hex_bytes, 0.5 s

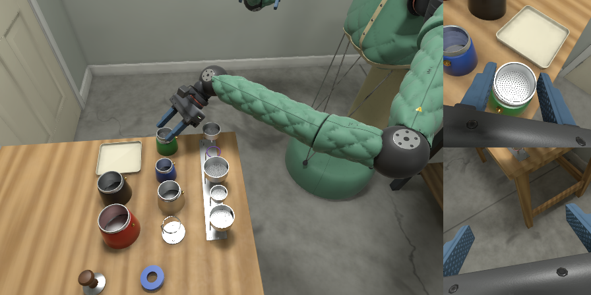R 136 479 995, -24 61 -75, -96 -3 28, 110. L -151 676 585, -69 57 -44, -54 0 84, 49. Camera 757, 2 79 61, 100 -3 0

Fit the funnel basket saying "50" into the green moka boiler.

8008048047FF8008000007F88028058098157FF6BB
